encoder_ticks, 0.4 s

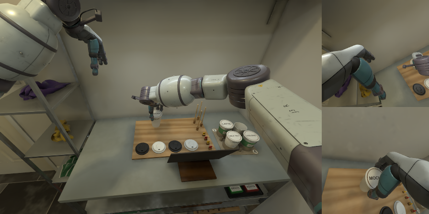R joints 102 19 -113 78 56 -74 105, 843 -59 176, 1 -1 -100, 83 -56 1, 79, tips 21 8 153, 34 108 154, 9 107 155. L joints 90 39 -46 100 56 -103 43, 743 196 562, 0 0 -100, -100 0 0, 119, tips 22 14 152, 30 -130 154, 6 -130 154. Torso joints 551. Base. Camera 140 -11 747, 81 -10 -58, -12 -99 0
3207,2266,765,2937,2687,1205,3246,79,21,8,153,34,108,154,9,107,155,3076,2491,1520,3187,2685,874,2536,119,22,14,152,30,-130,154,6,-130,154,551,0,0,2048

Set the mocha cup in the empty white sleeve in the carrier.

3246,2401,744,3093,2666,1196,3266,64,21,18,153,33,101,154,9,102,154,3078,2491,1520,3188,2686,872,2537,119,22,14,152,30,-130,154,6,-130,154,550,0,0,2048
